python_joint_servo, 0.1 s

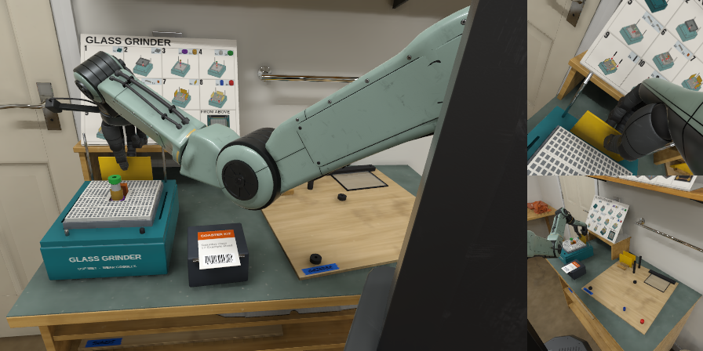R joints -85 45 65 -31 -83 48, 240 739 167, 6 4 -100, 83 55 7, 7, tips 20 43 149, 31 69 150, 9 69 150, -13 49 80. Torso joints 648. Base. Camera -291 122 509, 81 38 -44, 44 -90 5
arm.servo_j([-1.486, 0.787, 1.141, -0.545, -1.451, 0.829])
arm.gripper.move(0.007)
arm.move_thumb(0.020, 0.043, 0.149)
arm.move_index(0.031, 0.069, 0.150)
arm.move_middle(0.009, 0.069, 0.150)
arm.move_ring(-0.013, 0.049, 0.080)
torso.move(0.648)
base.move(0.000, 0.000, 0.000)

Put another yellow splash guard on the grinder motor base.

arm.move_thumb(0.020, 0.043, 0.148)
arm.move_index(0.031, 0.070, 0.150)
